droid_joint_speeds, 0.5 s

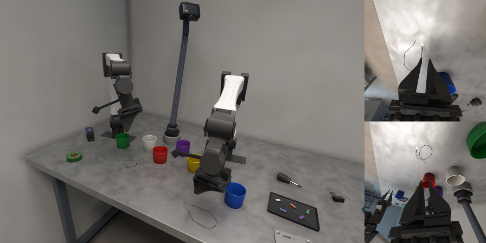R joints 41 -15 110 70 75 -80, 255 -128 157, 2 36 -93, -84 -50 -21, 13. L joints 5 20 94 64 89 77, 409 224 64, 2 -1 -100, -95 30 -3, 17. Camera 919 284 507, -90 -23 -37, -27 96 6

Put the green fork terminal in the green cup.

[-0.81, -0.44, 0.37, 0.04, 0.02, -0.30, 0.82, 0.03, -0.01, 0.04, -0.03, 0.00, 0.20, 0.78]
